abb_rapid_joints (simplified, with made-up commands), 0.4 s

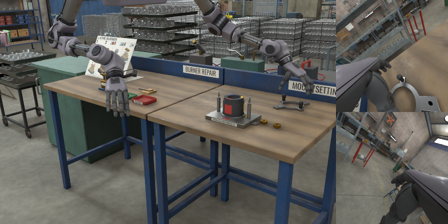R joints -42 12 130 150 45 -130, 282 -264 142, 26 -13 -96, 87 -40 30, 96, tips 15 -12 123, 26 105 124, 5 106 125, -16 106 122, -40 102 103. L joints -3 40 73 47 -36 -5, 436 576 83, 3 -3 -100, -99 -15 -3, 96, tips 15 24 117, 27 -117 118, 5 -117 119, -17 -117 115, -42 -112 96. Torso joints 627. Base. Camera 1312 -831 552, -76 56 -33, 61 79 -4
T_ROB_R: MoveAbsJ [-42.0,11.9,130.2,150.2,45.3,-130.5], v10, fine, tool0;
T_ROB_R: g_MoveTo 96.0;
T_ROB_R: Set_thumb [15.0,-12.1,123.1];
T_ROB_R: Set_index [25.9,105.4,124.4];
T_ROB_R: Set_middle [5.0,106.3,125.3];
T_ROB_R: Set_ring [-16.1,106.2,121.7];
T_ROB_R: Set_little [-39.7,102.0,103.2];
T_ROB_L: MoveAbsJ [-3.0,40.2,73.3,47.4,-36.0,-5.0], v10, fine, tool0;
T_ROB_L: g_MoveTo 96.0;
T_ROB_L: Set_thumb [15.0,23.8,117.3];
T_ROB_L: Set_index [27.2,-116.6,117.9];
T_ROB_L: Set_middle [5.0,-117.1,118.6];
T_ROB_L: Set_ring [-17.2,-117.0,115.1];
T_ROB_L: Set_little [-41.9,-111.9,96.2];
Set_torso [627.4];
Set_base [0.0,0.0,0.0];

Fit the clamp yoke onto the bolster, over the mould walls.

T_ROB_R: MoveAbsJ [-42.1,11.9,130.2,150.1,45.2,-130.5], v10, fine, tool0;
T_ROB_L: MoveAbsJ [-4.9,40.5,72.2,46.3,-33.3,-1.8], v60, fine, tool0;
T_ROB_L: Set_thumb [14.8,22.4,117.0];
T_ROB_L: Set_index [27.5,-115.6,118.5];
T_ROB_L: Set_middle [5.0,-117.6,118.7];
T_ROB_L: Set_ring [-17.4,-116.5,115.3];
T_ROB_L: Set_little [-42.1,-111.6,96.6];
